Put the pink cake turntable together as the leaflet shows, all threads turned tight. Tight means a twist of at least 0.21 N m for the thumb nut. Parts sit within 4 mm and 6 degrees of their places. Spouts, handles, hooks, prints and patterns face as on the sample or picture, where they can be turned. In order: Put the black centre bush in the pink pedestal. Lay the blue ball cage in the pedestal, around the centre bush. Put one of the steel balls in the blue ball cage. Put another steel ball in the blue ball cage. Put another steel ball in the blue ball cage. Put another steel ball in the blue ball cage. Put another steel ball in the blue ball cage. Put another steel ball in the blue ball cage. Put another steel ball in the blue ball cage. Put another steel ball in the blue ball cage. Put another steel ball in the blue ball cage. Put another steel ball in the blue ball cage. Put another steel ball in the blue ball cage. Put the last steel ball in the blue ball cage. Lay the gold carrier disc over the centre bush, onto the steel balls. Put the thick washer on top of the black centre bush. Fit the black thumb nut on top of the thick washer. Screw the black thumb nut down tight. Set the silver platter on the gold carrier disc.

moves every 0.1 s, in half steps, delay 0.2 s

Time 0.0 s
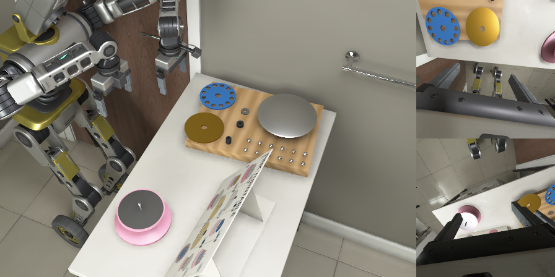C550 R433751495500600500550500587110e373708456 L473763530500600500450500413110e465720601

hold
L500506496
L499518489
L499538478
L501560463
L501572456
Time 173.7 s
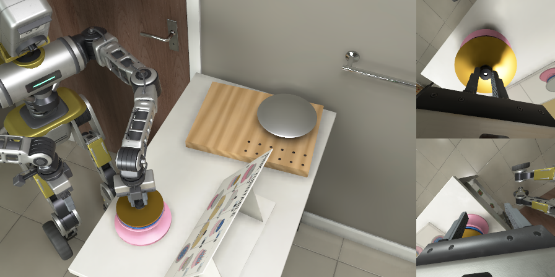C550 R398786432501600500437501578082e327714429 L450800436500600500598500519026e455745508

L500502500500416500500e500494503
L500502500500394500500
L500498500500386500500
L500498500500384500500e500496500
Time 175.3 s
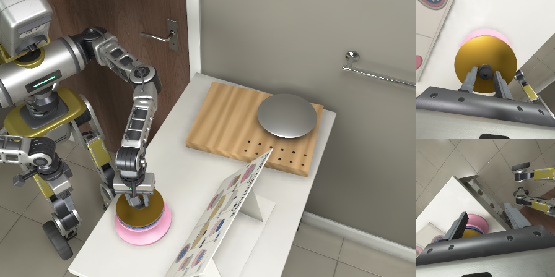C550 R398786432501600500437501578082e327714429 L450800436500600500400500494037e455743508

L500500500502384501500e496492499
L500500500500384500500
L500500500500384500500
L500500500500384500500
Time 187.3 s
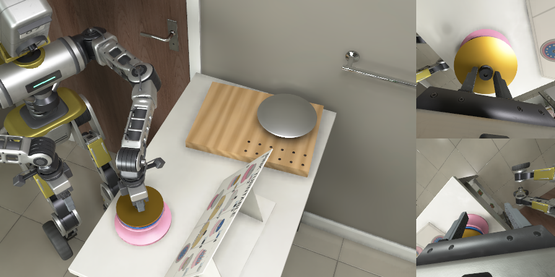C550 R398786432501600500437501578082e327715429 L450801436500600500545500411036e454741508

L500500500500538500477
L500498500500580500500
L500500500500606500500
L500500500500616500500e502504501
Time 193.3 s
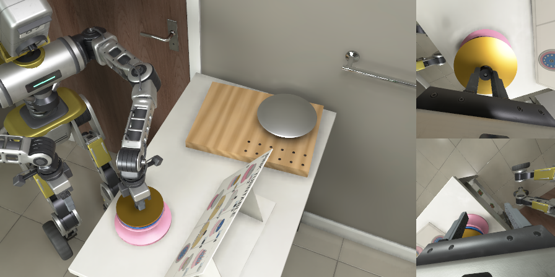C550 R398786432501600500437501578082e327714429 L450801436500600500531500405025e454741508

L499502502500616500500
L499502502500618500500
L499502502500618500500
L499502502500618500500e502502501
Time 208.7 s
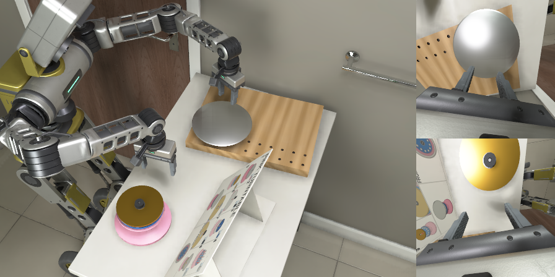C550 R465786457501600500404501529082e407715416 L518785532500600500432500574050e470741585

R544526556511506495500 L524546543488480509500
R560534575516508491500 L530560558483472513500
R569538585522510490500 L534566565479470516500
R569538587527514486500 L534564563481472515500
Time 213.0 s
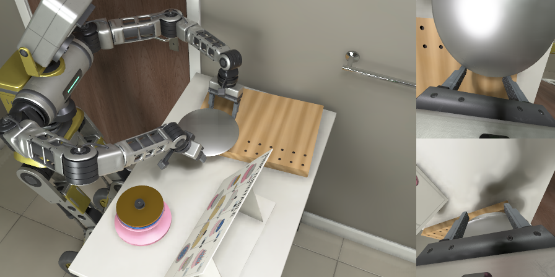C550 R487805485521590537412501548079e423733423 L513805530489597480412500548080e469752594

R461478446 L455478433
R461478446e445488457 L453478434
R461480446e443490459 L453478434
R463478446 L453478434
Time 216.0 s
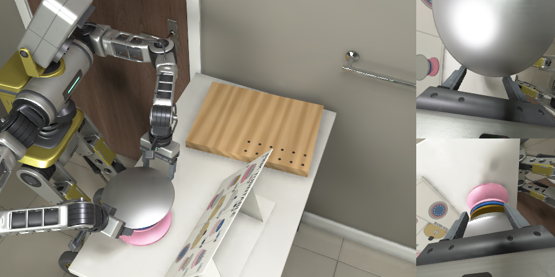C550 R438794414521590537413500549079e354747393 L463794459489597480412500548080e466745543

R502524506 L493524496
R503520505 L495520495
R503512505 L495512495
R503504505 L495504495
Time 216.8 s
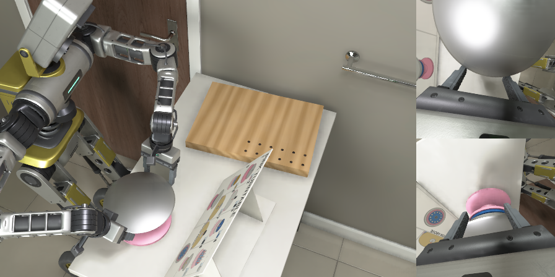C550 R438801414521590538413500549079e354749393 L463801459489597479412500548080e466749543

R495498491 L504498507
R493496489 L506498513
R487486491 L500488515
R479472491 L494472516
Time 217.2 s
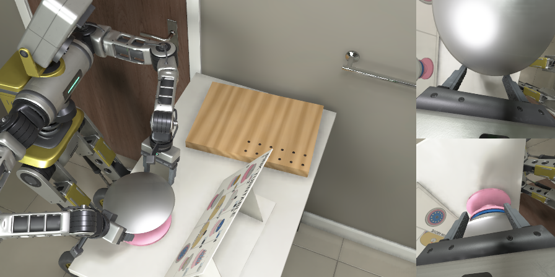C550 R437801413522590538413500549079e353749393 L463801460488597479413500549080e467749544

R464448489 L486446525
R451428486 L479426537e507454535
R444418484 L476416542
R446420484 L477420539
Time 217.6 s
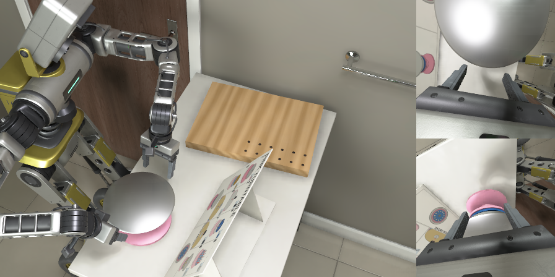C550 R432795411522590538413501549079e348751394 L462794464488597478413500549080e468746548

R460442488 L483440529
R473464493 L491464519
R487482497 L496484509
R498494499
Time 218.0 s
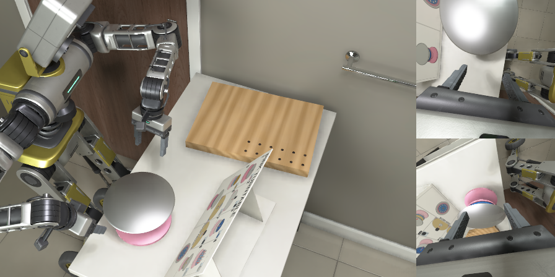C550 R421778408522590538413501549079e342755395 L457777473489597478413501549080e469736556

hold
hold
hold
hold
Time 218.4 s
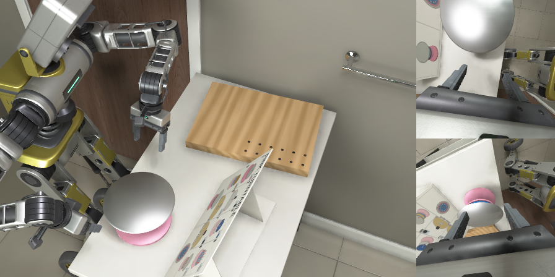C550 R420776407522590538413500549079e342755395 L457776474488597479413500549080e469736556

hold
hold
hold
hold
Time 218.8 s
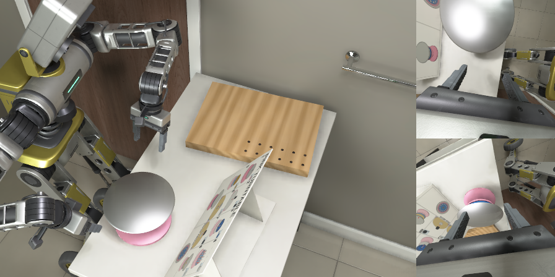C550 R420776407522590538413500549079e342755395 L457776474488597479413500549080e469736556

hold
hold
hold
hold
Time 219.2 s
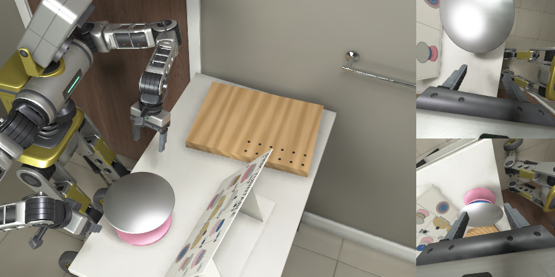C550 R420776407522590538413500549079e342755395 L457776474488597479413500549080e469736556

done
